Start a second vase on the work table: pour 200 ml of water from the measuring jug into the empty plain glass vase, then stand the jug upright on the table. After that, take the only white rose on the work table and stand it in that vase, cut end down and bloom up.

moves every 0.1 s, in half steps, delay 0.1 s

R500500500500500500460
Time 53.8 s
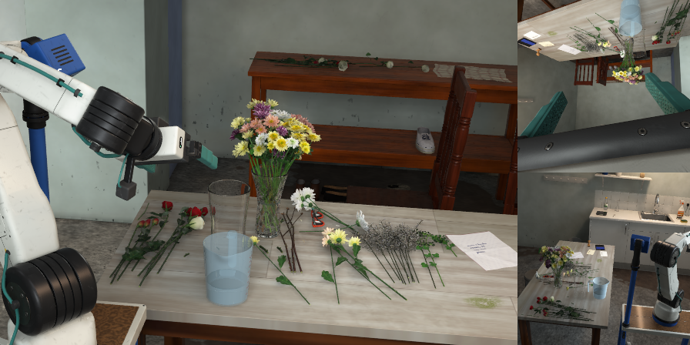C521 R471613577541557572409522534110

R506504502497494497460
R516510503492486493460
R529518508484476486500
R542526514478466478469
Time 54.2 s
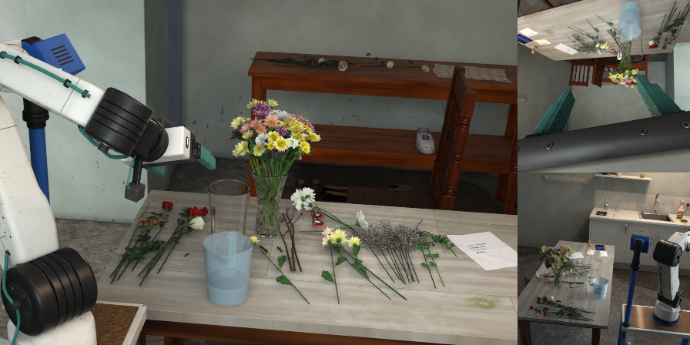C521 R474616578536560572407529523070

R549532523473456472500
R555538531471452472500
R555538537472450470500
R555540543475448468500
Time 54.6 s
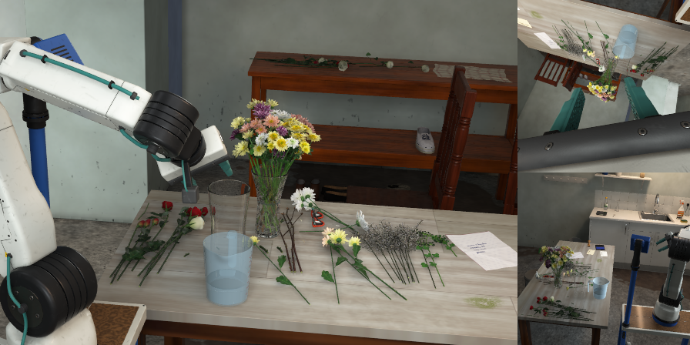C521 R486624585524568569414549482056

R551542550475448468500
R548542558477446467500
R544542565479446468500
R541542568479446468500
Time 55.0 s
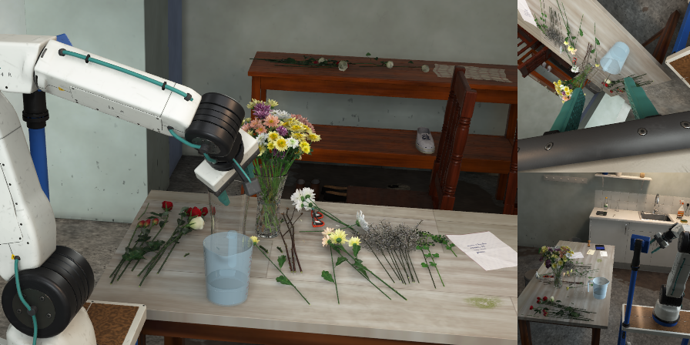C521 R495632595515575565439558447056

R535542573480446466500
R533542578482446467500
R527542583483444469500
R522542587485444470500
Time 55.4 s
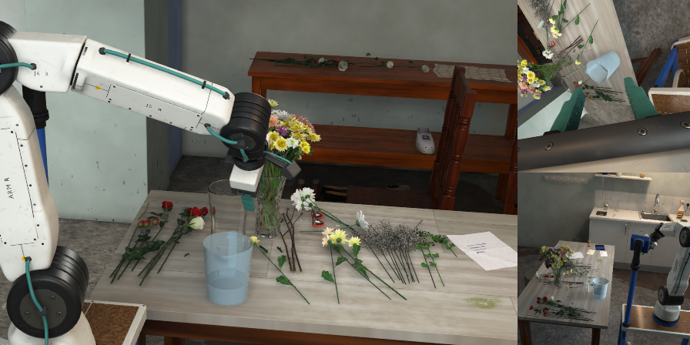C521 R504642614507582556488557419056

R514542591487444468500
R509542594488444467500
R504542596490442467500
R497542600489442469500
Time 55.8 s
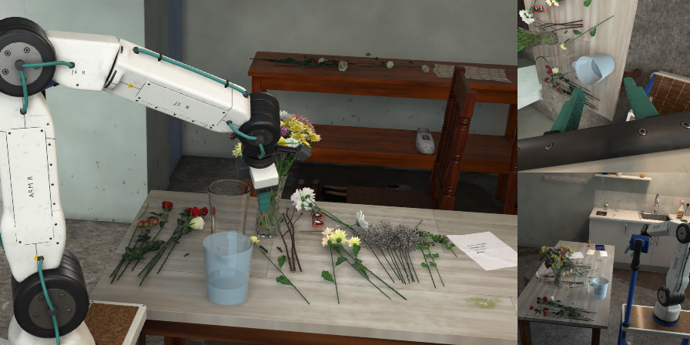C521 R506652635504586550536546419056

R490542602489442469500
R483540602492442468500
R477540602494444468500
R471540602495444471500
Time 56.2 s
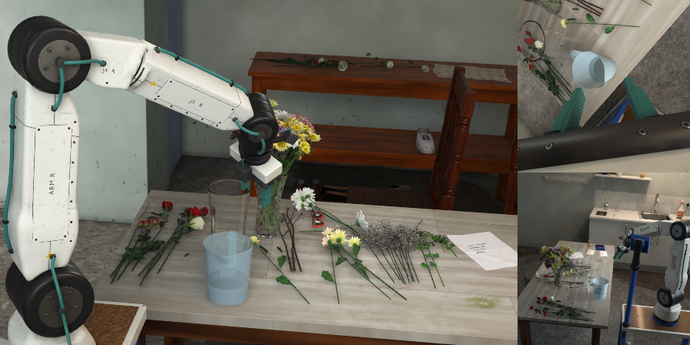C521 R503661657504589545576526441056

R467544601496446473500
R464548598496448473500
R464556591497454476500
R469568582498462480500
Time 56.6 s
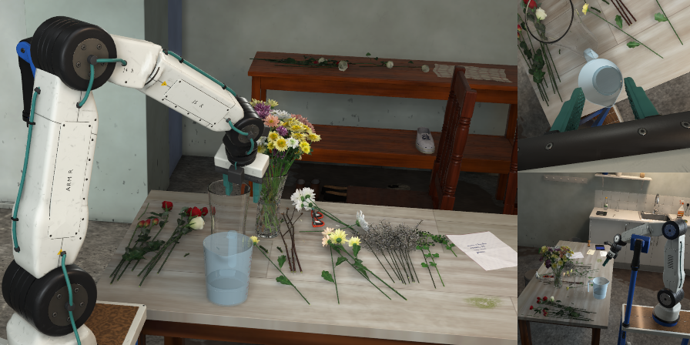C521 R496670676504590543595509471056

R477578568501474485500
R486582554501484492500
R493570535
R499552521501498498500
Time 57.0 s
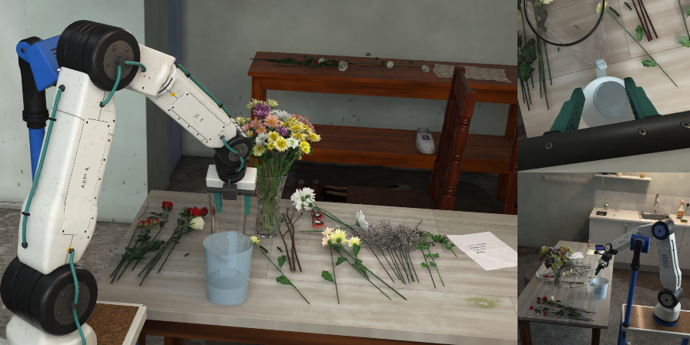C521 R492689691505590543599500488056

R501528509
hold
R500500500
R500500500
hold
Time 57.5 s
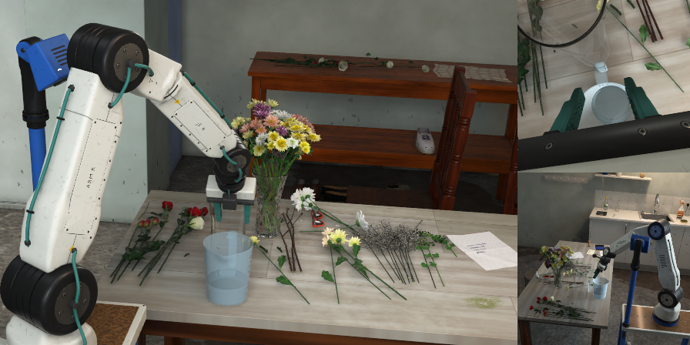C521 R492692692505590543599500489056

R498510506
R499528516
R499548529
R498564537500498500500
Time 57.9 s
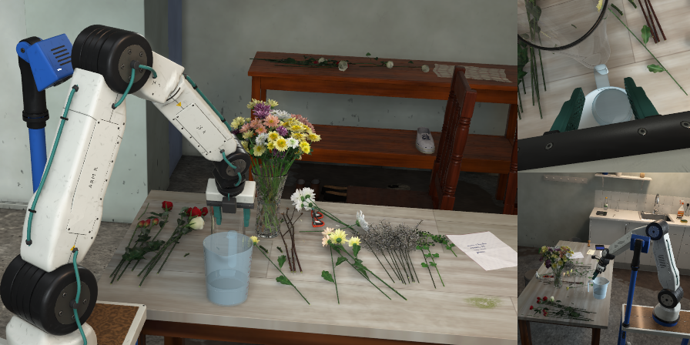C521 R492698696505590543599500489056

R499566535
R501558530
R500550525
R500542519
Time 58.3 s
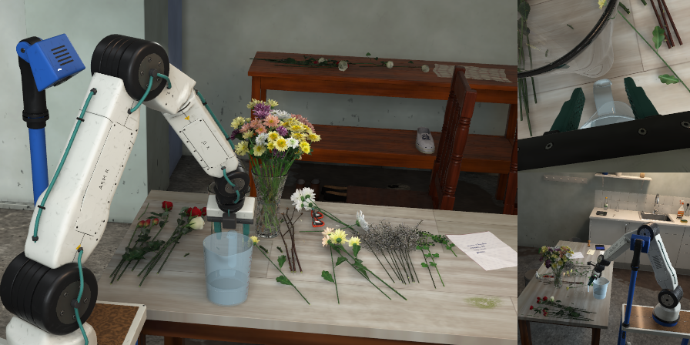C521 R492712703505590543599500489056

R502526513
R501510504
hold
R500498500500500500460
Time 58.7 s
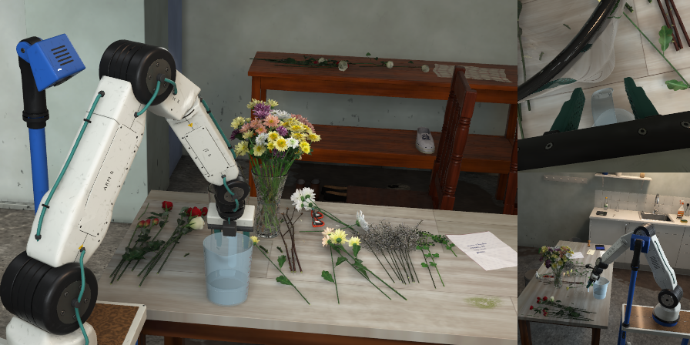C521 R492715705505590543599500490056

R500500500500500500460
R500500500500500500460
hold
R500500500500500500470
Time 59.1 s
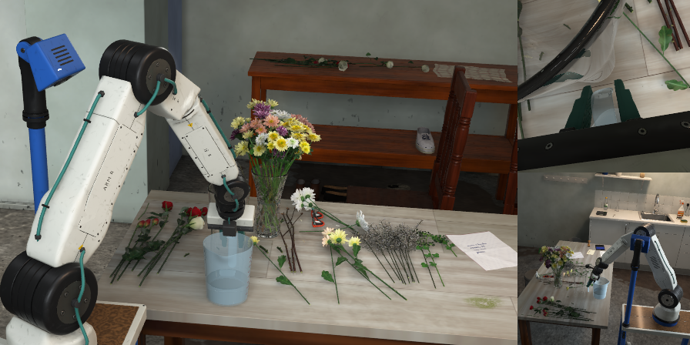C521 R492715705505590543599500489022

hold
hold
hold
hold
hold
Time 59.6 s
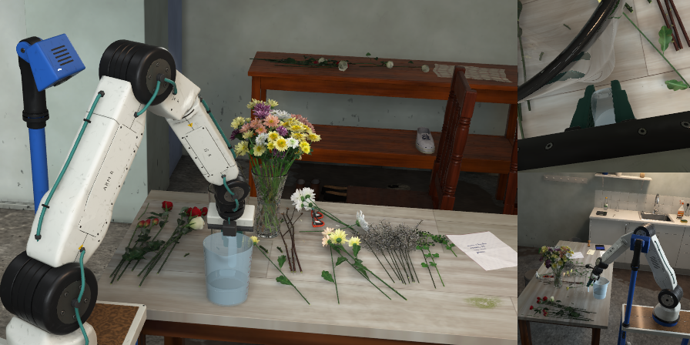C521 R492715705505590543599500489022

R497484497
R494468494500498500500
R484454492500496500500
R468450494502492501500
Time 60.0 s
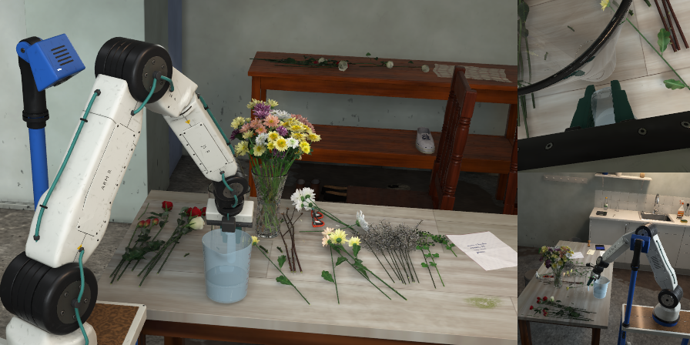C521 R490710704504589545600500491022

R444446498502486501500
R423448504504480501500
R408450510504476501500
R400450509504474501500
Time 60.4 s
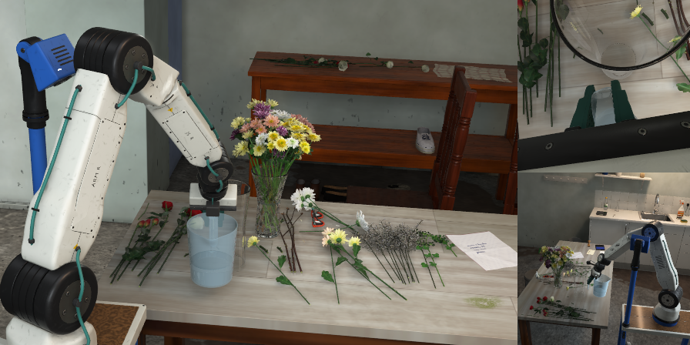C521 R475699705497587549600500504022

R397446512506474502500
R398446517508472503500
R403442527509470503500
R408438535513468504500
